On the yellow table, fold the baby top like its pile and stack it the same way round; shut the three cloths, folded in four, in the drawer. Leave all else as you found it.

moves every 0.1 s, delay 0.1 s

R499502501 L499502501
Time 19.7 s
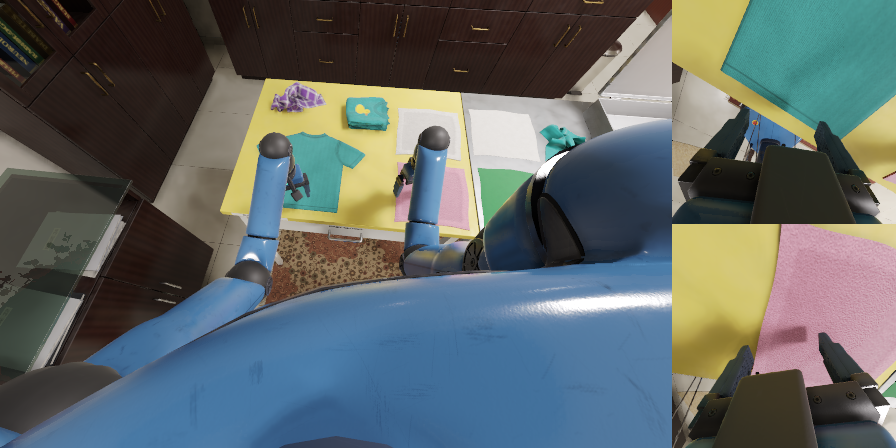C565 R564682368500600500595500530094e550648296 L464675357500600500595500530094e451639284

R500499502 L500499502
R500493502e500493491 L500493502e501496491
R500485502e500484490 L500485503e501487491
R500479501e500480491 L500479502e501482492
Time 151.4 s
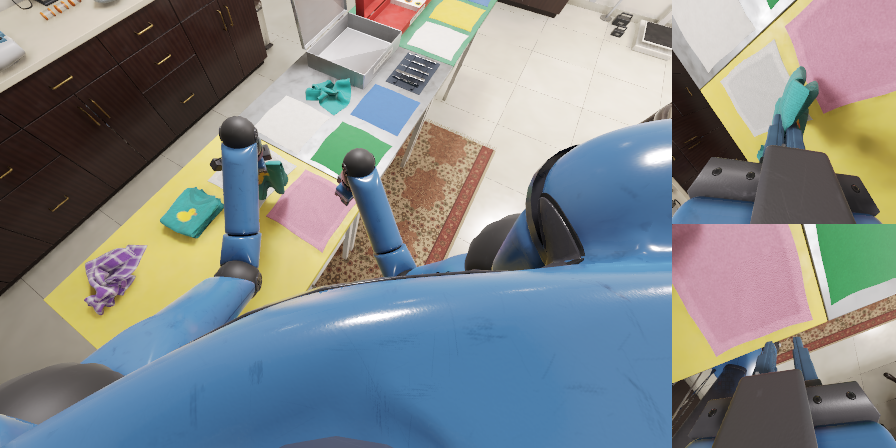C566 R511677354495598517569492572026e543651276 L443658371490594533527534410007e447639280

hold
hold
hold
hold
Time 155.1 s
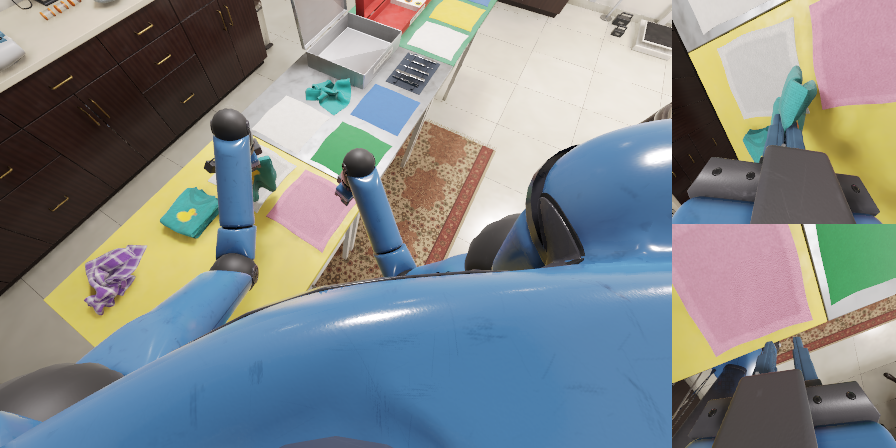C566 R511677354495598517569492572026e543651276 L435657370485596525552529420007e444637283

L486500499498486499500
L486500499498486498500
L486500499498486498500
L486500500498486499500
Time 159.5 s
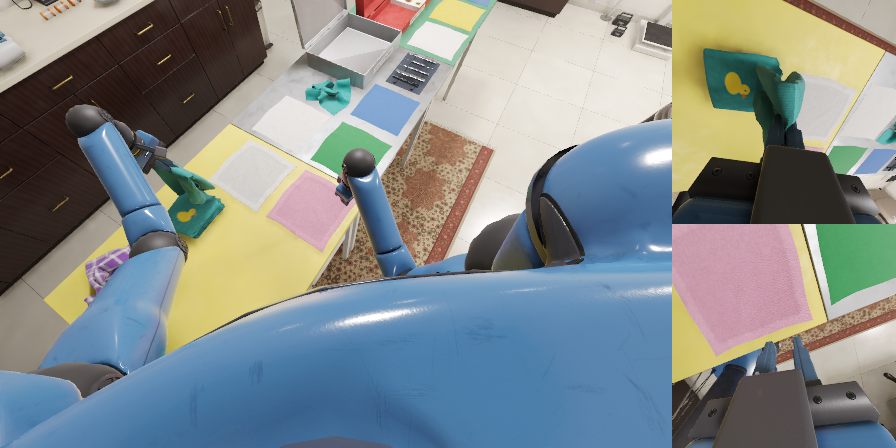C566 R511677354495598517569492572026e543651276 L378656368511597521544476586006e411623290

hold
L501499498
L501499497
hold
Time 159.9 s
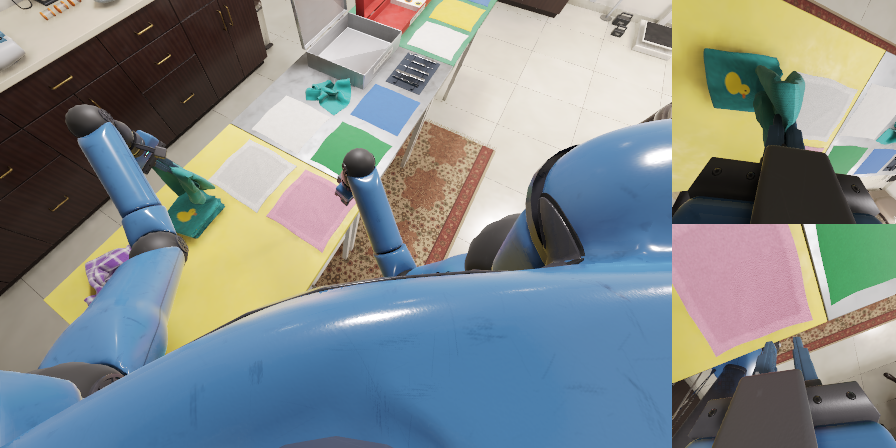C566 R511677354495598517569492572026e544651276 L378655368511597521545476586006e411623290

hold
hold
hold
hold
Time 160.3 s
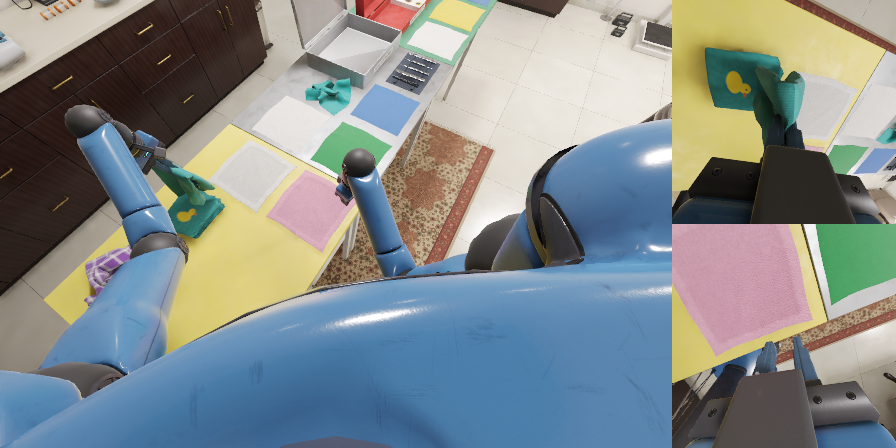C566 R511677354495598517569492572026e543651276 L378655368511597521545476586006e411623290

hold
hold
hold
hold
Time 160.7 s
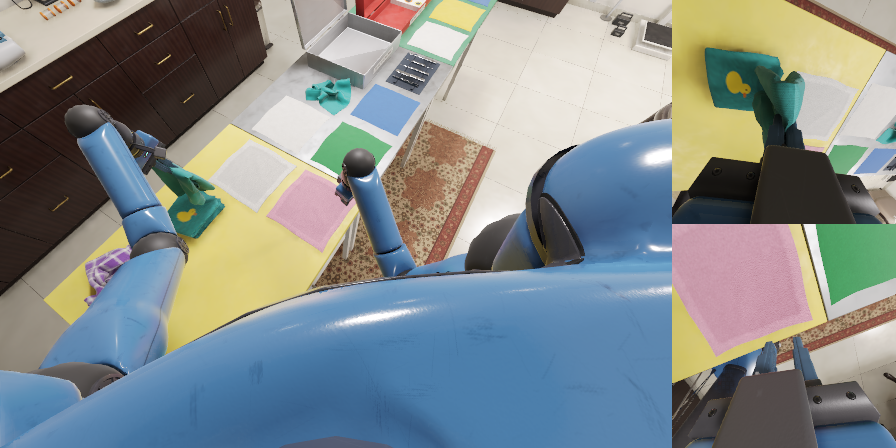C566 R511677354495598517569492572026e543651276 L378655368511597521545476586006e411623290

hold
hold
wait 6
L500501500502499499500
L499502499503499498500
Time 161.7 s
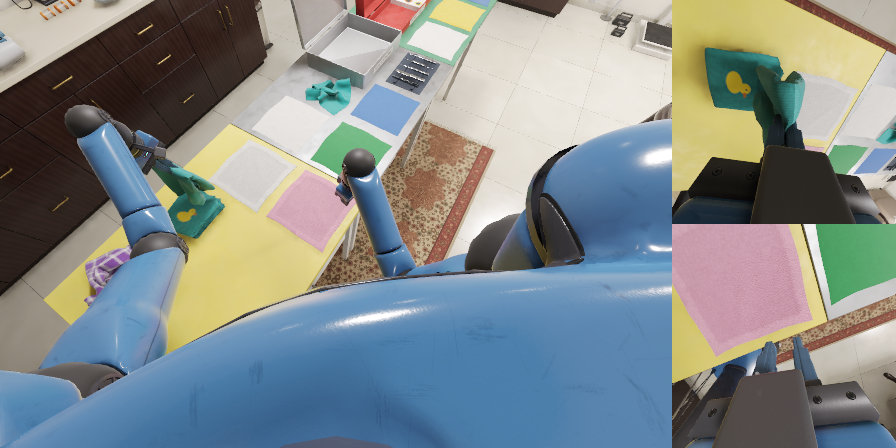C566 R511677354495598517569492572026e543651276 L378655368511597522544476586006e411623290

L499504499505500497500
L499504498506500497500
L499504498507500496500
L499504499508500496500
